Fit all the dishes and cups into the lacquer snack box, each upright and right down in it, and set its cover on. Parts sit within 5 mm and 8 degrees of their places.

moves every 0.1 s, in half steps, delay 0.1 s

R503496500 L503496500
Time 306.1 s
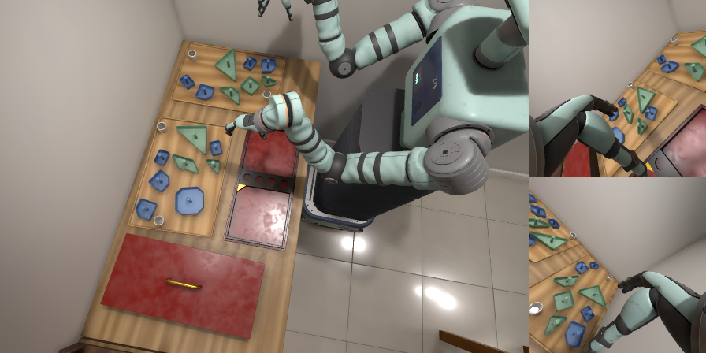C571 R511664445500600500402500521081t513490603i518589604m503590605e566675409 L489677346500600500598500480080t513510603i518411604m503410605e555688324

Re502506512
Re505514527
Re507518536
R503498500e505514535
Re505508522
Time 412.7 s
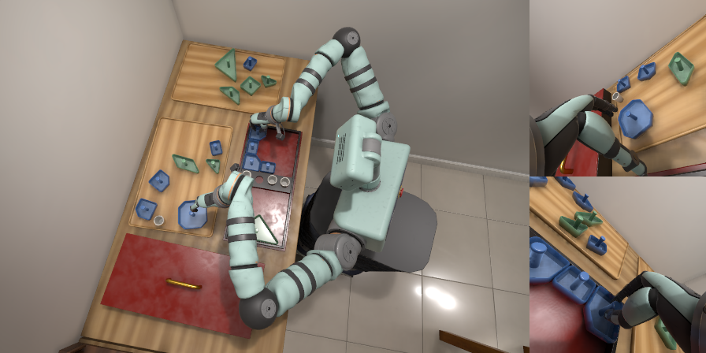C571 R497733379497600501405497532003t513528604i514548605m506537554e569672426 L459712301500600500598500518080t513510603i518411604m503410605e498672231

hold
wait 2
Lm500501500
Li498500500m500513500
Li497500500m500540488
Li496500500m501546471
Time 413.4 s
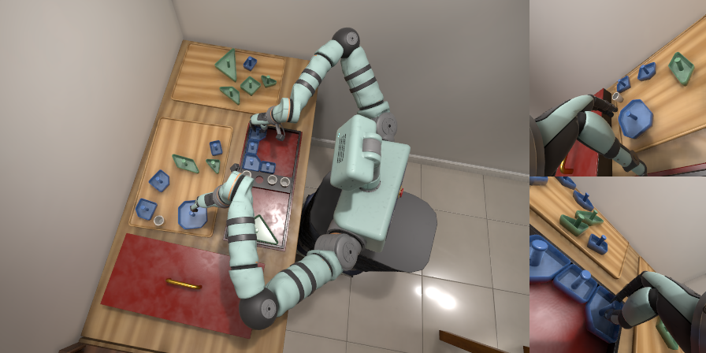C571 R497733379497600501405497532002t513528604i514548605m506537554e569672426 L459712301500600500598500518080t513510603i517411604m503419605e498672231

Li497500500m502535461
Lm502516469
Li499500500m501505484
hold
hold
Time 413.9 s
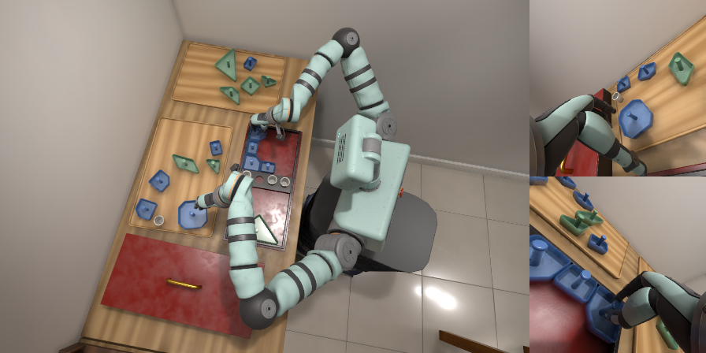C571 R497733379497600501405497532002t513528604i514548605m506537554e569672426 L459712301500600500598500518060t513510603i513411604m505463564e498672231

Rt501503499i500497499
Rt500501500i500499500
Rt500499500i500501500
Rt500498500i500502500
Rt500498500i500502500
Rt500497500i500503500
Rt500495500i500507500m500499502
Rt500496500i499506500m500499503
hold
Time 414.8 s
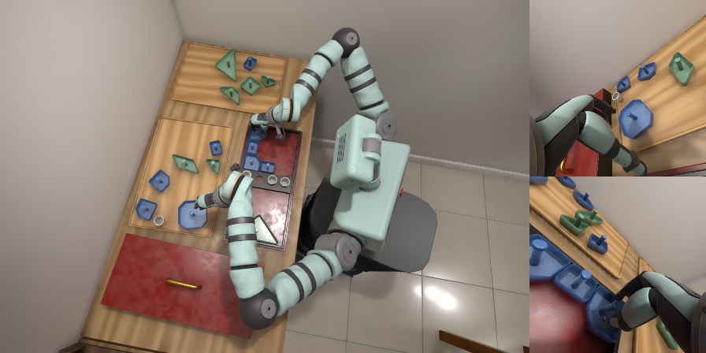C571 R497733379497600501405497532012t513522604i513557606m506536556e569672426 L459712301500600500598500518060t513510603i513411604m505464563e498672231

Rm500500505
Rm500500505
hold
R502492499 L498496501500502500500t500495501i500505501
R502482499 L495496504500504500500t500489501i500511501
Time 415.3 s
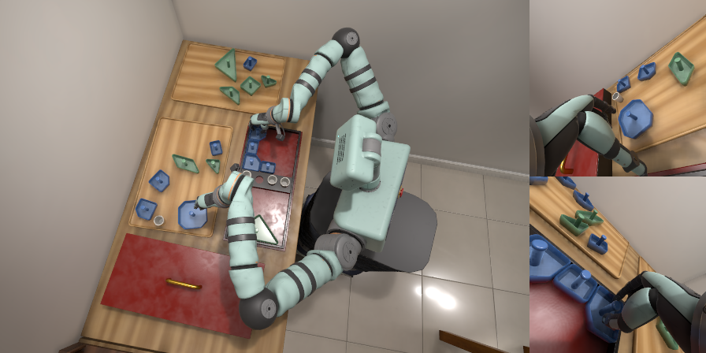C571 R497732379497600501405497532013t513521604i513557606m506536562e569672426 L459712302500600500599500517056t513508604i513415605m505464563e498672231

R499468506500504500500 L484500508500512500500t500487501i500511501
R497450515500508500500 L463506515498526501500t500487500i500512500
R490438532500514500500 L444520520500536500500t500489500i500513500
R484436552500524500500 L431534526500542500500t500488500i500512500
R478440568500530497500 L429544528501544502500t500487500i500512500
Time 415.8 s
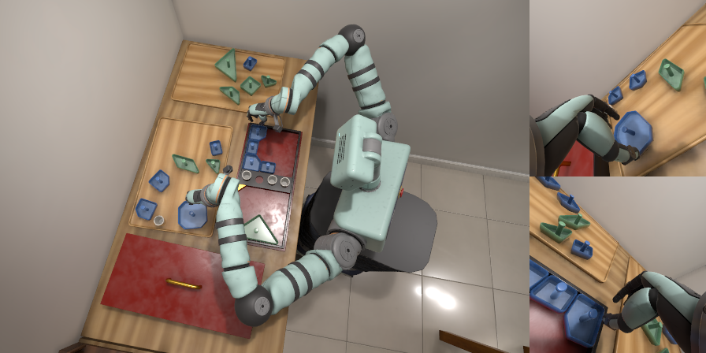C571 R494720386497600501410497543013t513521604i513557606m506536562e573668425 L447717306501600499600499491030t513491605i513433605m505464563e494678233

R476448575500534497500 L438548526501540502500t500489500i500507500
R476464577500536500500 L454542517501530502500t500492500i500505500
R476482577500536500500 L475526511503518503500t500498500i500504500
R476494577502534499500 L491512505t500499500
R476498577500534500500 Lt500490497i501512497m500500498
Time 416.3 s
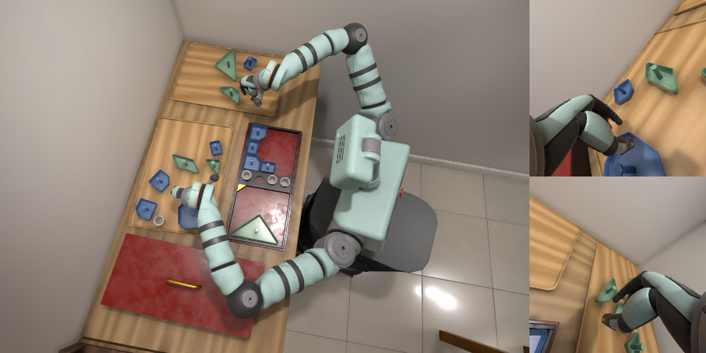C571 R487712407500600500429500570013t513521604i513557606m506536562e572667424 L436727311500600500595500468015t513480605i513442605m505464563e490686235

R476498575500534500500 L503498500500500500500t500496499i500503499m500500499
R480498566503530500500 L503496500t500501500i500498500
R484498550501524502500 Lm500500501
R492498528501514502500 Li499497501
R499498511
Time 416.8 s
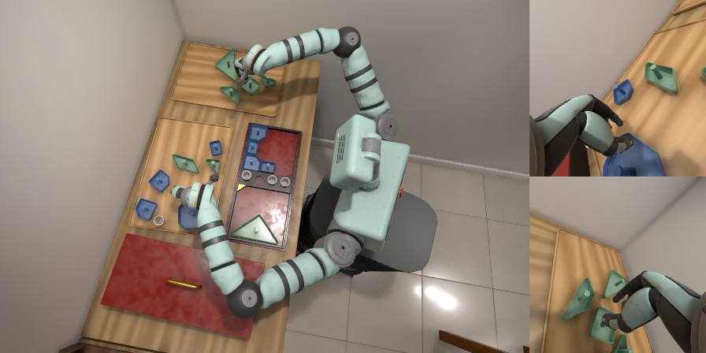C571 R481712423500600500448500585013t513521604i513557606m506536562e567668423 L436727311500600500595500468013t513479604i513443605m505464562e490686235

R501498504500502500500e492500494
hold
hold
hold
R504496499 L504490489
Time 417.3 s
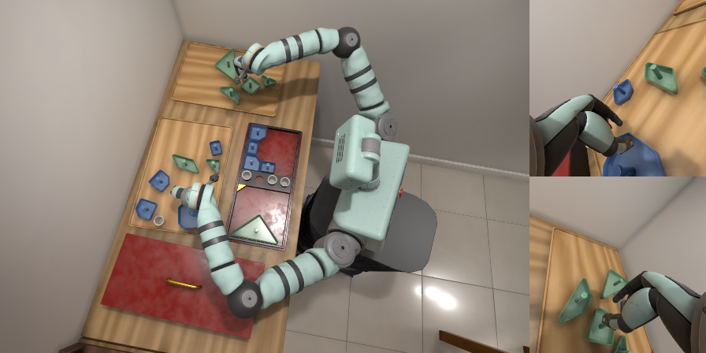C571 R481712423500600500448501586013t513521604i513557606m506536562e567668422 L436727311500600500595500468013t513479604i513443605m505464562e490686235

L508484475
L517486455
L520494439
L514504452
L509510474
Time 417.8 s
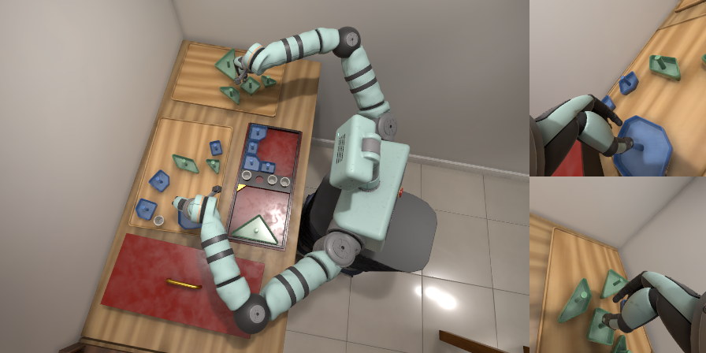C571 R482712423500600500448500586013t513521604i513557606m506536562e567667422 L439726299500600500595500468013t513479604i513443605m505464562e495686225

L505506491
hold
hold
hold
L504504499
L504514499t500498500i500502500
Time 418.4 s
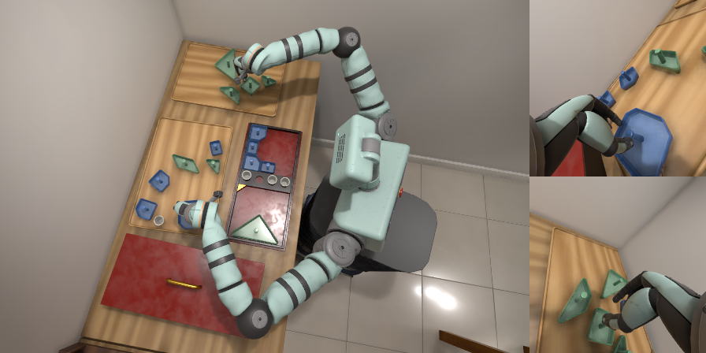C571 R481712423500600500448500586013t513521604i513557606m506536562e567668422 L439727298500600500595500468013t513479604i513443605m505464562e496687223

L504520499t500497500i501503500
L503522500t500498500i500502500
L502518499t500496500i500505500
L503510500t500496500
L503502500i500505500
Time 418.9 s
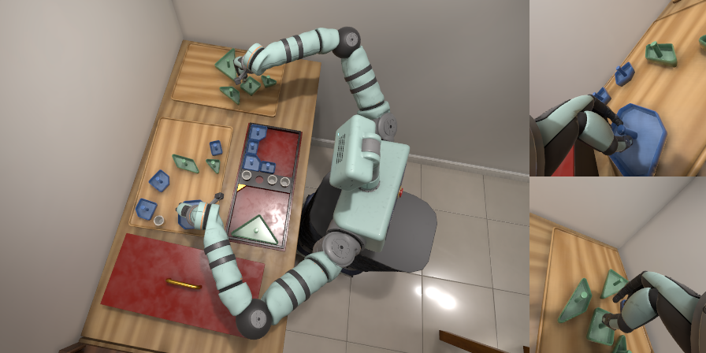C571 R481712423501600500448501586013t513521604i513557606m506536562e567668422 L439733298500600500595500468008t513476604i513446605m505464562e495688223

Lt500496500i501505500
Li501505500
Lt500496500i500501500
Lt500497499i500504498
L503486500t500494498i501507497m500500497
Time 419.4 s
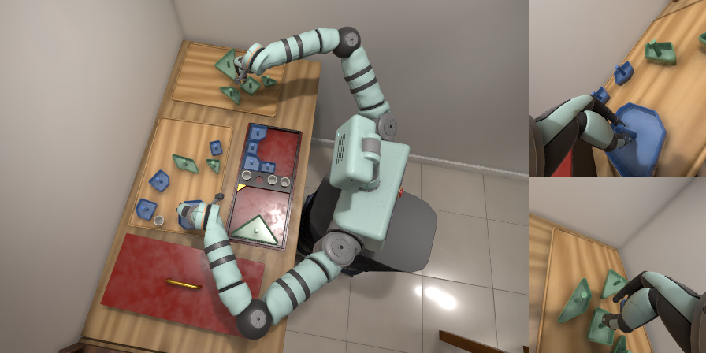C571 R481712423500600500448500586013t513521604i513557606m506536562e567668422 L440733298500600500595500468002t513472605i513450606m505464562e495688223

L503472500
L508450504498502501500t500493498i501507498
L517434512m500500497e498476517
L537440532500504500500e497474521
L557456549500506500500m500500497
